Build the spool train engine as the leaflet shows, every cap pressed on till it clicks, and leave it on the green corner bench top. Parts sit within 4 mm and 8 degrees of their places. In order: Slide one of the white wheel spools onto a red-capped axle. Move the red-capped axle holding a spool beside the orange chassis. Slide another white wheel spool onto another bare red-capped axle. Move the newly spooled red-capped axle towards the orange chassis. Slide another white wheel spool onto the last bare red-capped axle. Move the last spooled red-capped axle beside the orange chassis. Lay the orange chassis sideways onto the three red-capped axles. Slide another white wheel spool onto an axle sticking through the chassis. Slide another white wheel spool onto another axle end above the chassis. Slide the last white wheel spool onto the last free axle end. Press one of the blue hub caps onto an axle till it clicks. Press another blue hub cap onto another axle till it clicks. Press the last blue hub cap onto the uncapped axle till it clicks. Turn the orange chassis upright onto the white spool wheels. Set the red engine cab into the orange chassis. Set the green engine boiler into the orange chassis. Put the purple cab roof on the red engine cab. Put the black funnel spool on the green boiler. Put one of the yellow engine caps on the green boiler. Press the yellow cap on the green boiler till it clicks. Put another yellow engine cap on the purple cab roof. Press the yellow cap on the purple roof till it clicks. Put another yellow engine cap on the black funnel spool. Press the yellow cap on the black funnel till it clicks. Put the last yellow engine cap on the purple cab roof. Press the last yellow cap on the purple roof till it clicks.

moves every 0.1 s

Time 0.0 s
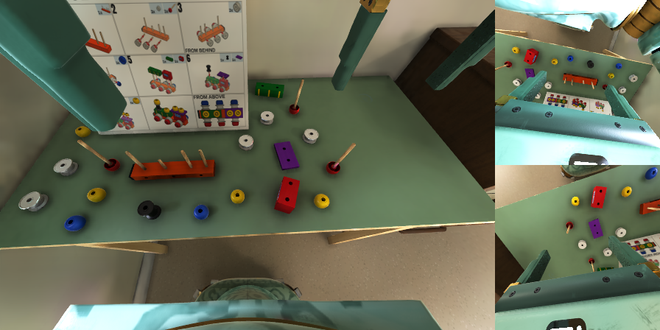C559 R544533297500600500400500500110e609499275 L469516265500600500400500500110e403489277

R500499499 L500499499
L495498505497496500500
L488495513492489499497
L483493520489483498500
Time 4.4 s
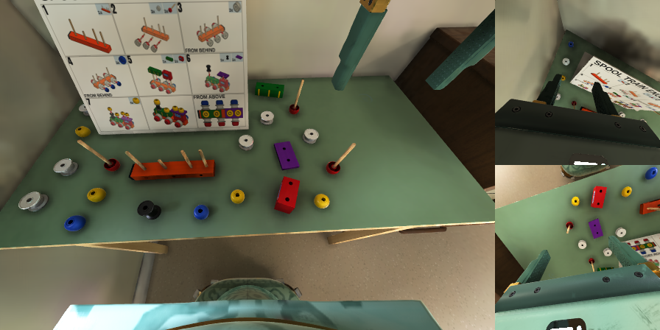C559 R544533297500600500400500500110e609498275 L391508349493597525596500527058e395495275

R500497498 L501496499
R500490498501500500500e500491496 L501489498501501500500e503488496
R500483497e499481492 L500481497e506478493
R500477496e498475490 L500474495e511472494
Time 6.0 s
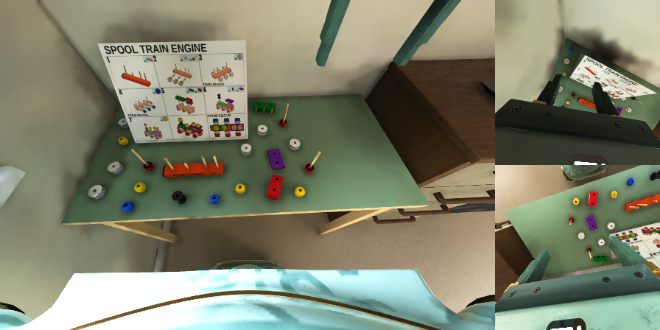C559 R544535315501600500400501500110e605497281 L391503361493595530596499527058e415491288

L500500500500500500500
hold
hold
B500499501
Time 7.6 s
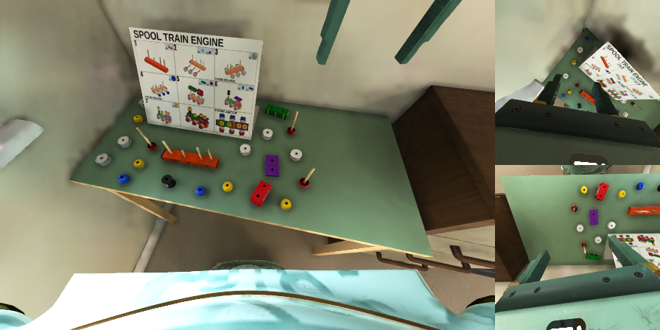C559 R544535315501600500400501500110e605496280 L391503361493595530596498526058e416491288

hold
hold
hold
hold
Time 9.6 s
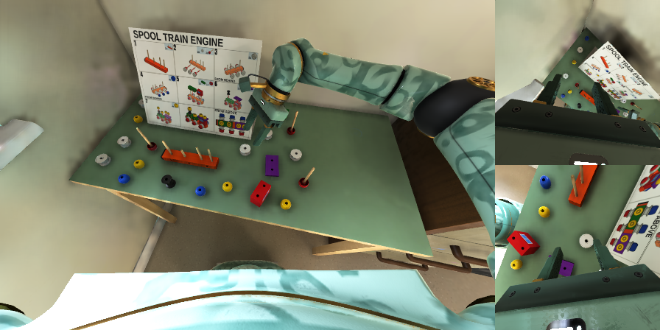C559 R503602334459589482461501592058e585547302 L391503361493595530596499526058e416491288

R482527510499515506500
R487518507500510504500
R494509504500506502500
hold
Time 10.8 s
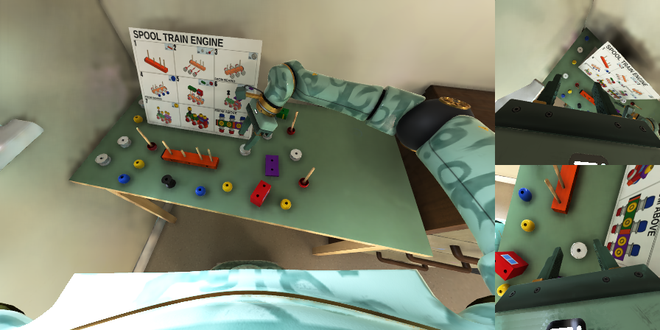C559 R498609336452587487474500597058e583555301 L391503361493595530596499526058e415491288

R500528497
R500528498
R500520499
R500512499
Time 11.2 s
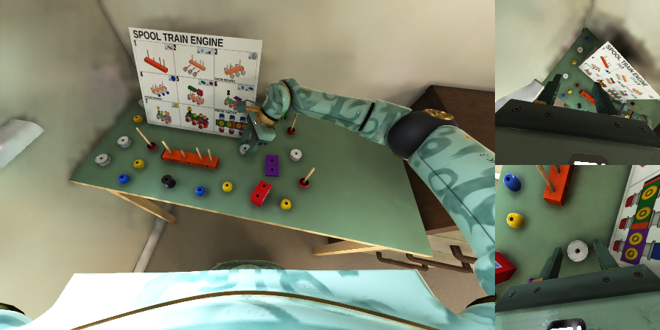C559 R498620335452587486474500596058e581561300 L391503361493595530596499526058e415491288

R500506499
R500502500
hold
hold
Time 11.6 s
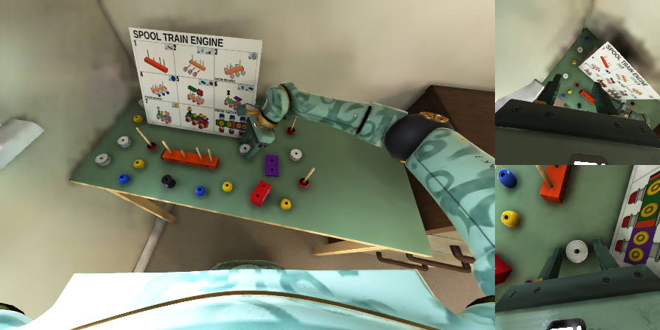C559 R498622335452587487474500596058e581562300 L391503361493595530596499526058e415491288

R500499499500500500460
R500499499500500500460
R500499500500500500460
R500499500500500500490
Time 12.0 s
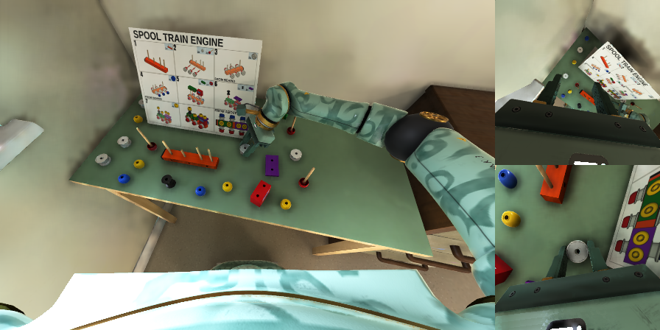C559 R498622335452587487474501596036e581562300 L391503361493595530596499526058e415491288

R500499499500500500490
R500500499501500500490
hold
hold
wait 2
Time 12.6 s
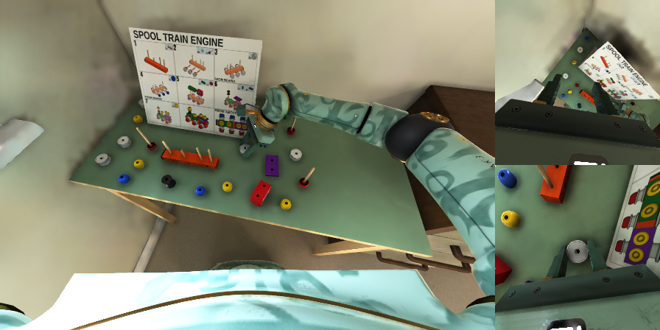C559 R498622335452587487474500596036e581562300 L391503361493595530596499526058e415491288

R506484502
R514469505
R523463509
R532464512
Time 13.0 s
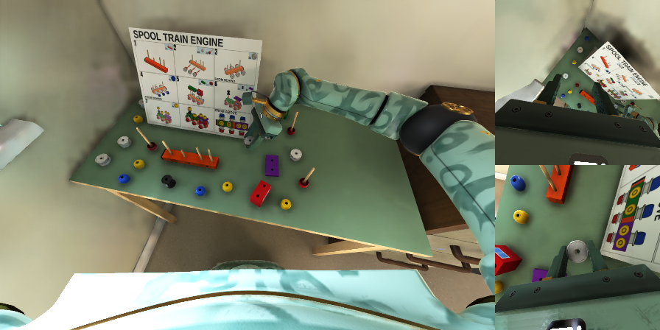C559 R504611338452587488474499597036e586556300 L391503361493595530596498526058e415491288

R538468514
R540471516
R540472516
R541472516
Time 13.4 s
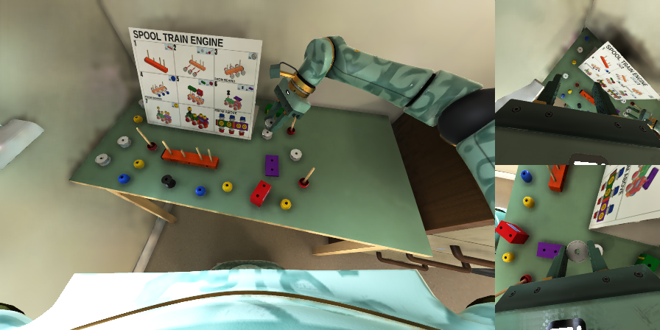C559 R521598345452587487474500597036e596547298 L391503361493595530596498526058e415491288

R541473516
R541474516500499501500
R542475517
R542479517500500500500
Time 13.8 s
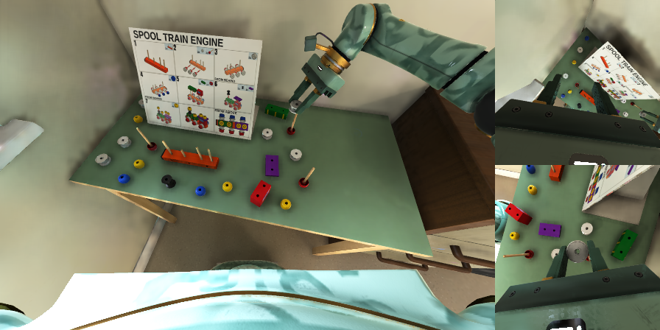C559 R540587352451586487473500596036e601540296 L391503361493595530596498526058e415491288

R538495515
R533511513
R520519508
R508520503
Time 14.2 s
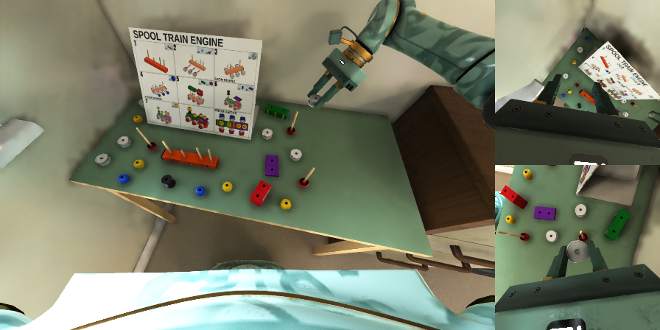C559 R553589357451586486473500596036e601539296 L391503361493595530596499526058e415491288

R501512500
R500503500
hold
hold
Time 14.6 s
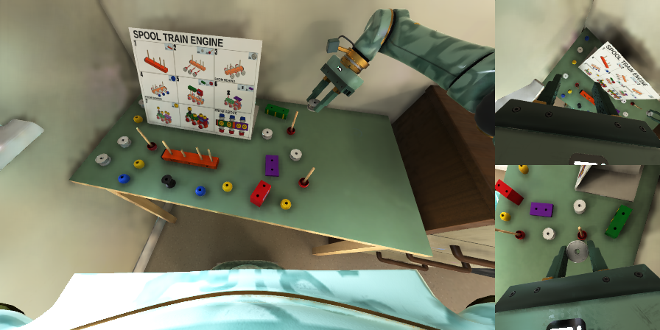C559 R554592358452587487473500596036e601541296 L391503361493595530596499526058e415491288

R489500499
R479501498
R475501497500500499500
R476502497
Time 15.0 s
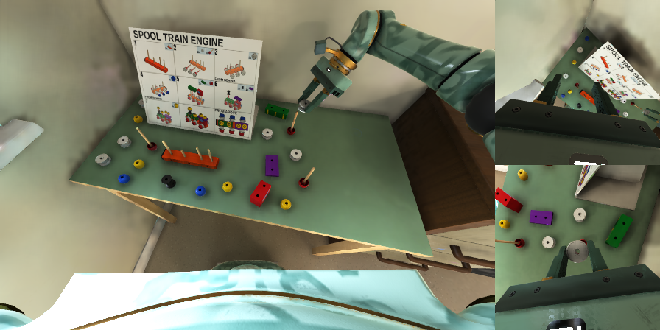C559 R545593357453587487473500596036e599541297 L391503361493595530596499526058e416491288

R484505499
R492507499
R497507500
R499505499
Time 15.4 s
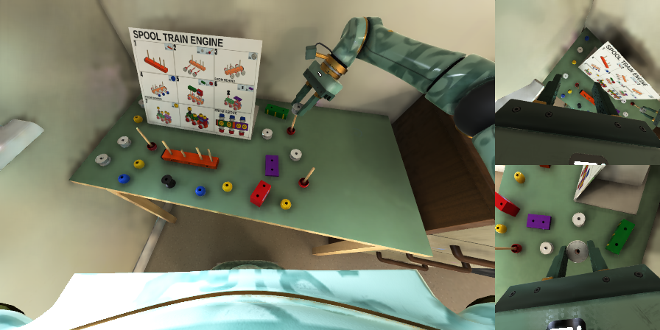C559 R542596357453587487473500596036e596543298 L391503361493595530596499526058e415491288

R500504499
R500503499
R500502500
hold
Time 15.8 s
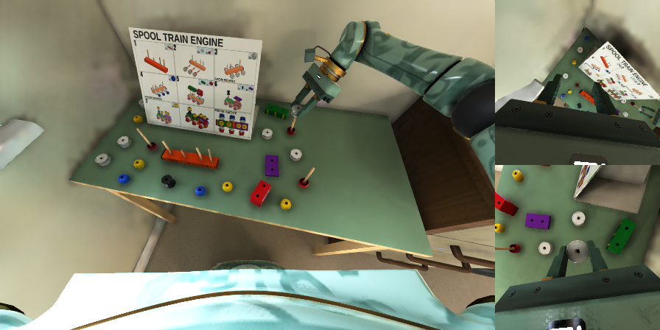C559 R542597357453587487473500596036e596544298 L391503361493595530596499526058e415491288

hold
hold
R501508499
R501518499
R500524500
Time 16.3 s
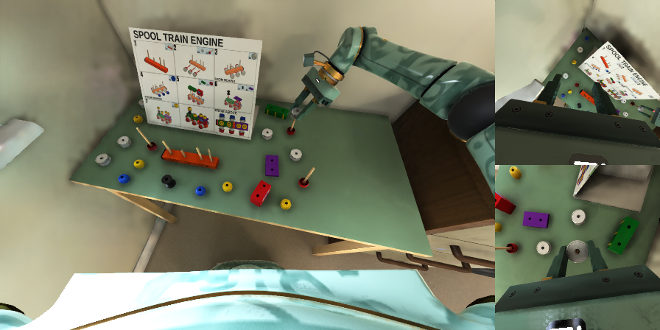C559 R542601357453587487473500596036e596546298 L391503361493595530596499526058e415491288

R500524500
R500524499
R501524499
R501520500
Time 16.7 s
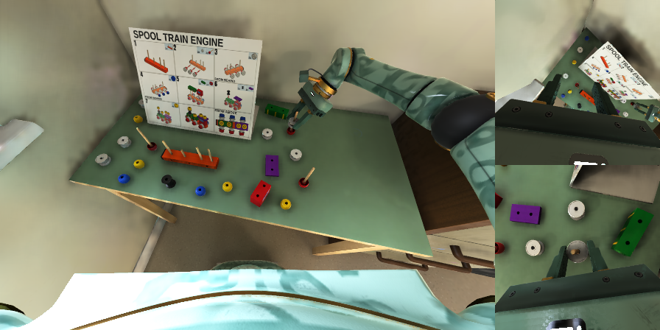C559 R542612357452587486473500596036e594551298 L391503361493595530596499526058e415491288

R500515500
R500509499
R501505500500501500521
hold
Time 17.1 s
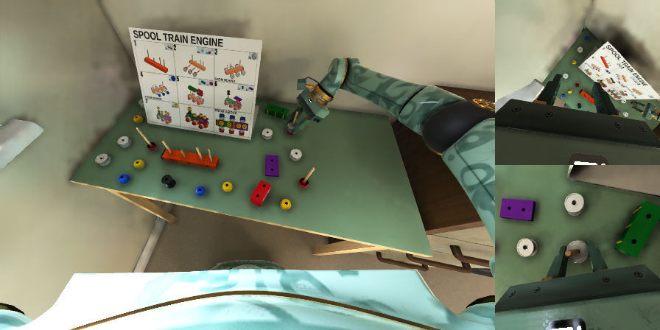C559 R542617357452587487474500596044e593554298 L391503361493595530596499526058e415491288

hold
hold
hold
hold
R499485499
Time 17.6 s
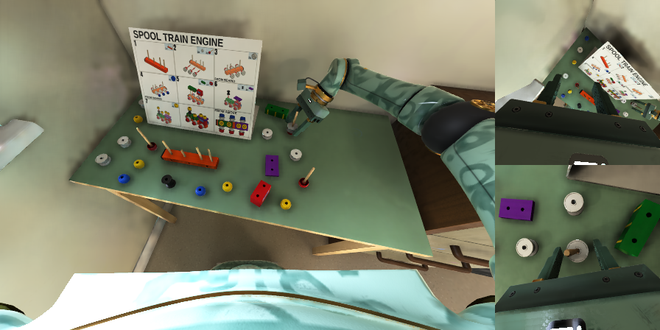C559 R542617357452587487474501597057e592554298 L391503361493595530596499526058e415491288

R499472498500500500473
R499471498
R499478499
R500487500
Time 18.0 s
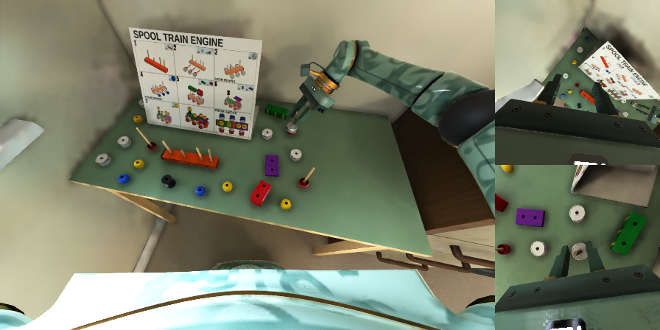C559 R542606357452587487474500597030e595549298 L391503361493595530596499526058e415491288

hold
R500499499
R500499499500499500470
hold
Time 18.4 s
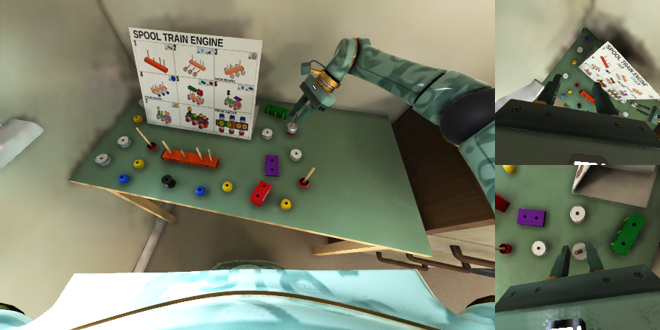C559 R542605357453587486473501596013e595548298 L391503361493595530596499526058e415491288

hold
hold
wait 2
R492487494
R483476488
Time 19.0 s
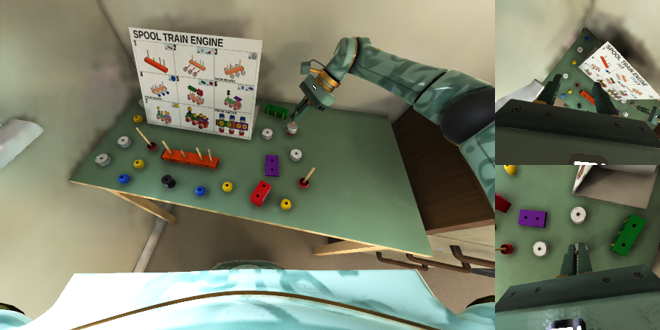C559 R540603356452587486473501596006e596547298 L391503361493595530596499526058e415491287

R472477480
R462485473500500500500
R458493471
R457497471
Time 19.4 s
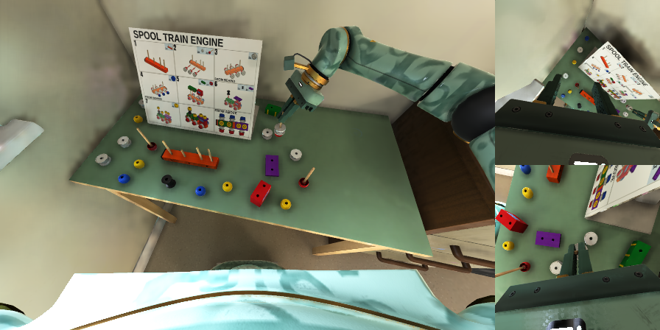C559 R525597346453587487474500596006e597546297 L391503361493595530596499526058e415491288

R457498470
R457498470500500500500e487509505
R457499470 Le499500500
R457500471
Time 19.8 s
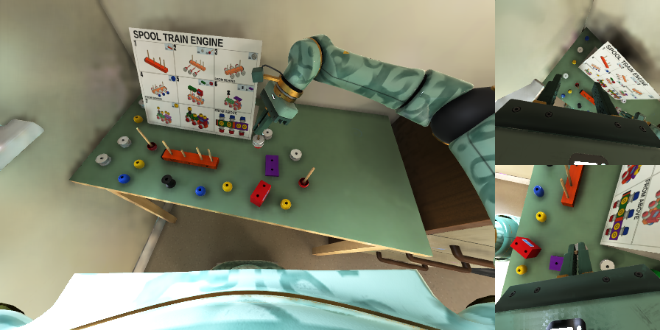C559 R506596333453587487474500596006e591549299 L391503361493595530597499526058e416491288

R459501472
R463503474
R473507480
R483509488
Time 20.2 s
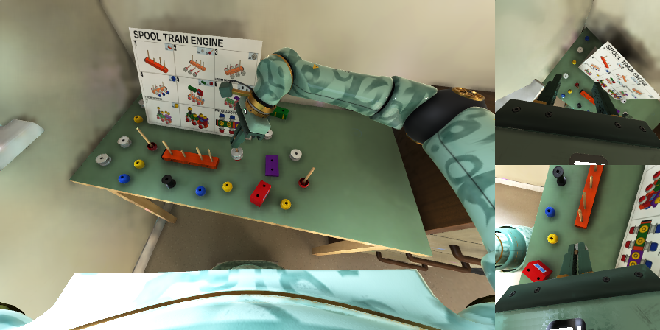C559 R490598323453587487474500596006e583552302 L391503361493595530596499526058e416491288

R492506494
hold
hold
hold
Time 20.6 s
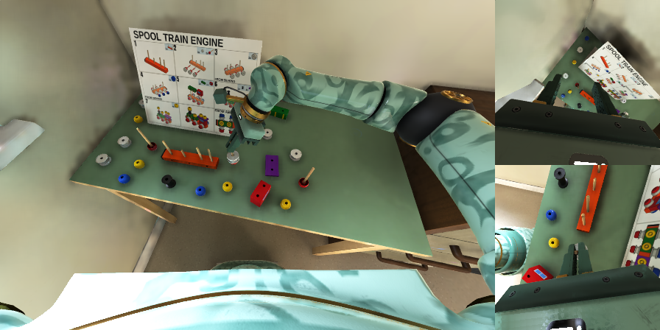C559 R488600322452587487474500596006e581553302 L391503361493595530596499526058e416491288

R500506499
R499513499
R499513500
R500509500
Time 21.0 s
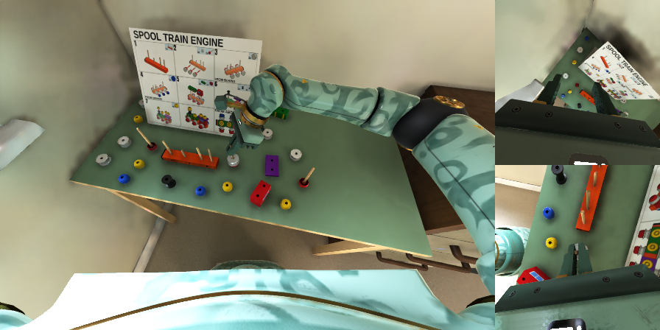C559 R488605321452587487474500596006e581555302 L391503361493595530596499526058e416491288

R501505499
R501503499500500500521
hold
R500501500
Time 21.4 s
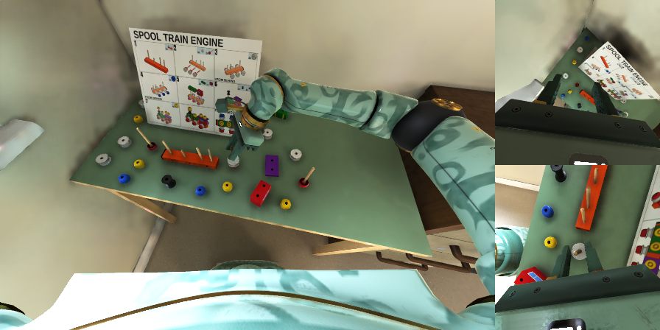C559 R488606321452587487474500596027e581556301 L391503361493595530596499526058e416491288

hold
hold
hold
R501483499
R504469500
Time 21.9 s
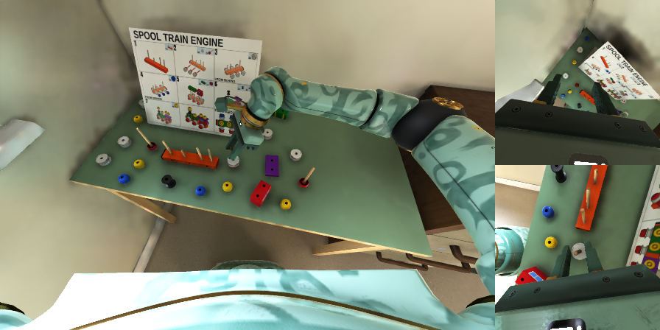C559 R488603321452587487474500596027e581555302 L391503361493595530596499526058e416491288

R520475502
R537490505500500500508
R546504507
R548513507500500500516
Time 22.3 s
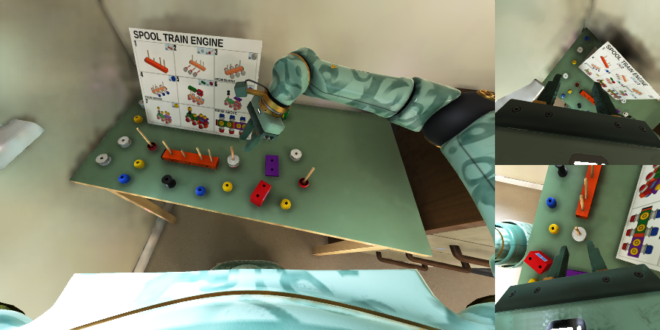C559 R501598324452587487474500597035e593551299 L391503361493595530596499526058e416491288

R547518506
R546519507500500499508
R546518507
R546518507500500500507
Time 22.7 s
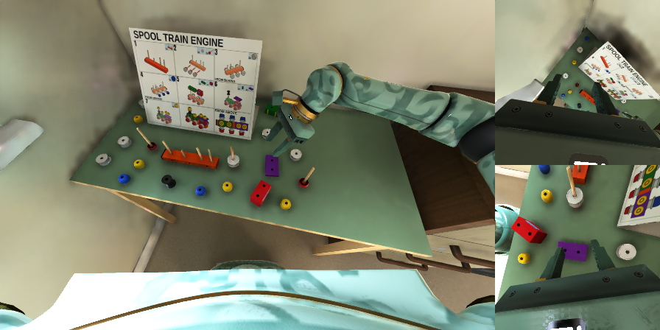C559 R522606326453587487474500597051e606553290 L391503361493595530596498526058e416491288

R544518507
R540516506
R531512505
R521508503
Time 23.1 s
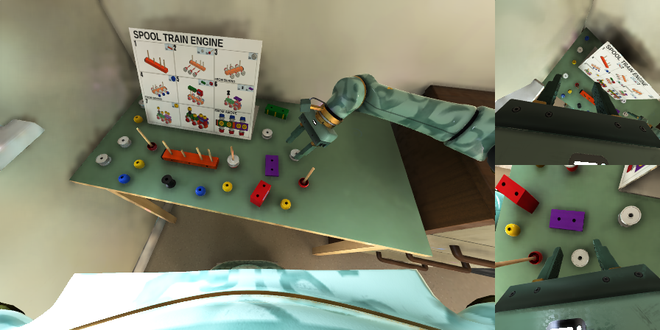C559 R539613329452587487474500597058e614554283 L391503361493595530596499526058e416491288

R511504501
hold
hold
hold
hold
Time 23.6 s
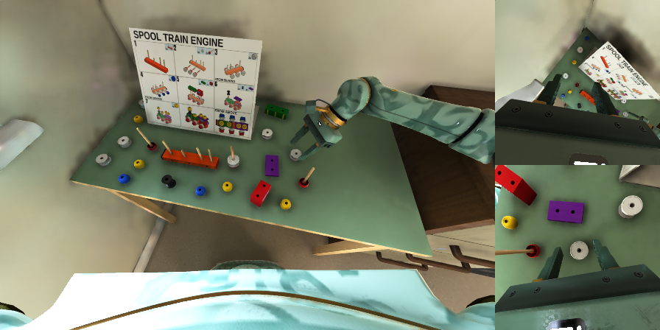C559 R542614329453587487474500597058e615554282 L391503361493595530596499526058e416491288

R500509500
R499518500
R499517499
R500511499
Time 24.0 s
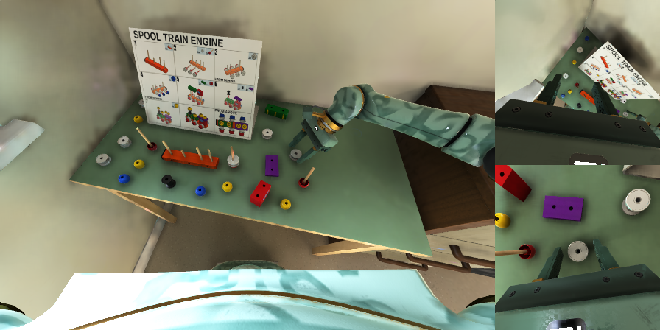C559 R542620329453587487474500596058e614556282 L391503361493595530596499526058e416491288

R500507500
R500505500
hold
hold
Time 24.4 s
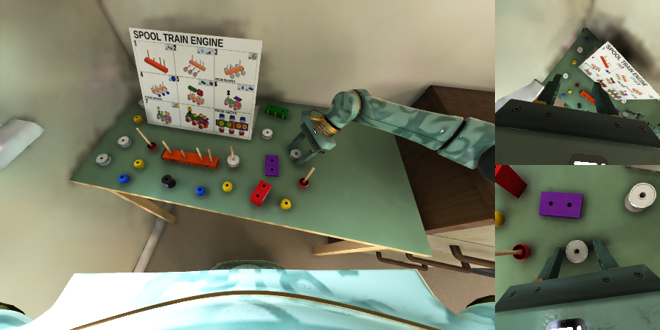C559 R542622330453587487474500597058e613557283 L391503361493595530596499526058e416491288

R500499499500500500460
R500499499500500500460
R500500499500500500460
R500500499500500500490
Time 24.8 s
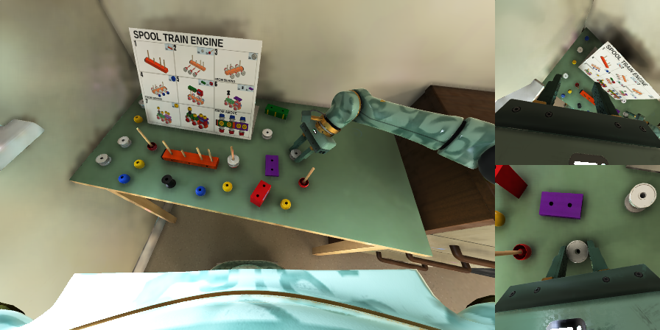C559 R542622329453587487474500597036e613557283 L391503361493595530596499526058e416491288

R500500499500500500490
R500500500500500500490
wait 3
R500500499
hold
hold
R503487494500499499500
R507473487500497499500
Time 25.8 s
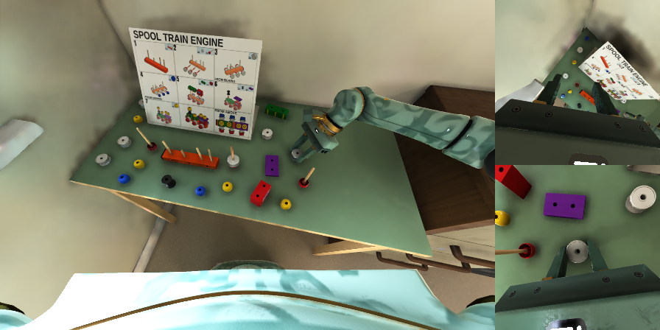C559 R543618328454588487473500596036e614556282 L391503361493595530596499526058e416491288

R511466480500494500500
R514466473500492501500
R516466469500490500500
R516468468499489500500
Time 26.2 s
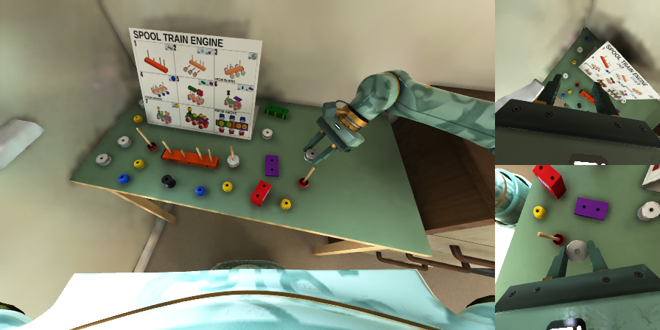C559 R549604316456588482461499592036e622549275 L391503361493595530596499526058e416491288

R516470470499490500500
R515473473499491500500
R511479478499493500500
R507486484499495500500
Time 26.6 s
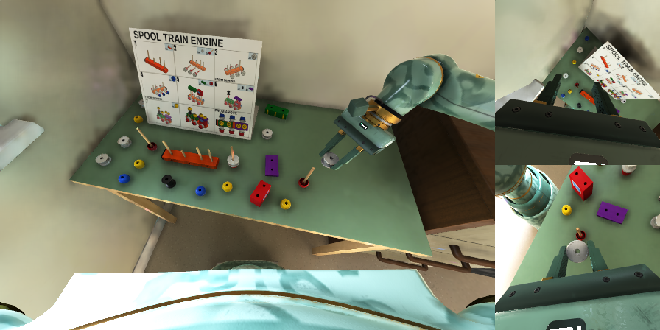C559 R555594306458588476451500587036e628543268 L391503361493595530596498526058e416491288

R504492492
hold
hold
hold
R490500498
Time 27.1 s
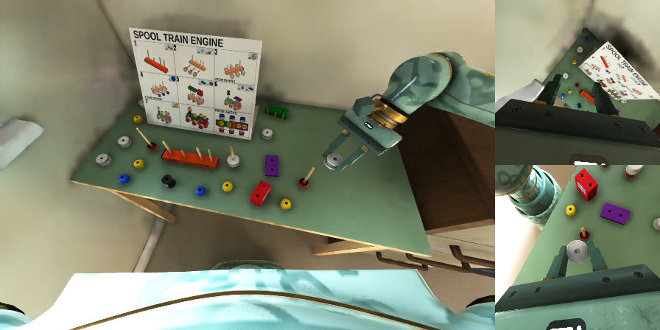C559 R555593305458587475450501586036e629542267 L391503361493595530596499526058e416491288

R481501496
R477501495
R477501495500500501500
R484504497
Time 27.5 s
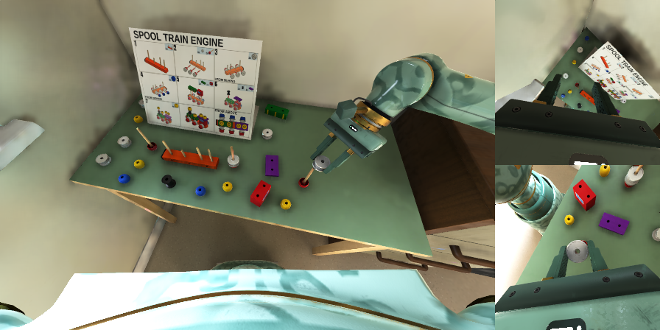C559 R546593303458587475450501586036e626544272 L391503361493595530596499526058e416491288

R492507498
R497507499
R500505499
R501504500
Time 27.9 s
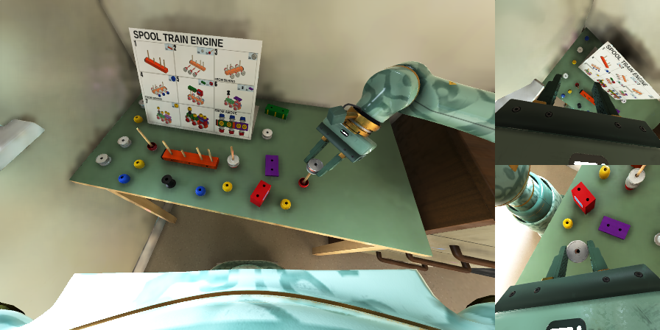C559 R544596303458587475450500586036e625545273 L391503361493595530596499526058e416491288

R500504500
hold
hold
hold
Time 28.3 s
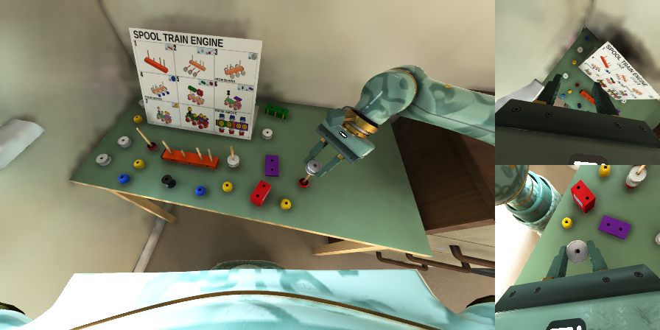C559 R544597303458587475450500586036e625546273 L391503361493595530596499526058e416491288

R501509499
R501518499
R500523500
R500524500
